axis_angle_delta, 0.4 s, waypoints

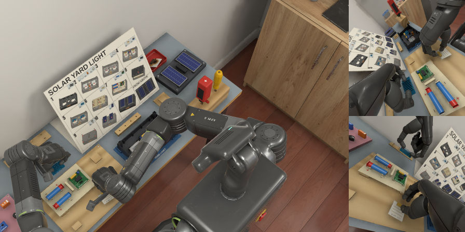R 375 163 872, 0 0 -100, 99 -15 0, 14, tips 15 33 125, 24 61 125, 6 61 126, -10 40 66, -22 39 60. L 528 234 926, 0 12 -99, 0 99 12, 15, tips 16 -26 107, 17 -66 108, 6 -45 63, -10 -43 56, -22 -41 51. Base. Camera -116 462 2347, 30 -41 -86, -73 -68 6

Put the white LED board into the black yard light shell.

right position: 0.1 -0.2 0.0; gripper: 1.3; thumb: 0.0 0.0 0.0; middle: 0.0 0.0 0.0; ring: 0.0 0.1 -0.1; little: 0.0 0.0 0.0
left position: 0.0 0.0 0.0; gripper: 0.0; thumb: 0.0 -0.6 -0.3; index: 0.1 0.7 -0.3; middle: 0.0 0.0 0.0; ring: 0.1 0.0 0.0; little: 0.1 0.1 0.1
base: 0.0 0.0 0.0
